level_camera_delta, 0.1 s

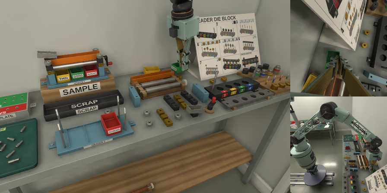R 200 409 890, 18 98 11, 52 0 -85, 1. Base. Camera 472, 2 56 83, 100 -3 0

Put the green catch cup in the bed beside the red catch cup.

R489449489499505501499 B500500500
